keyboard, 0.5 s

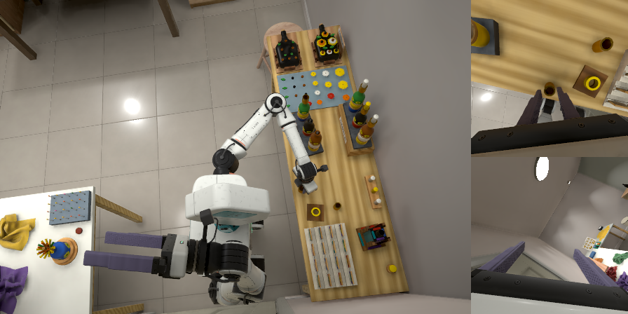R -329 671 62, -97 -24 8, -20 91 36, 128. L 151 1634 419, -1 100 0, 48 0 -88, 40. Base. Camera 1694, -10 94 33, 99 10 0

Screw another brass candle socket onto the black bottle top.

L> f17
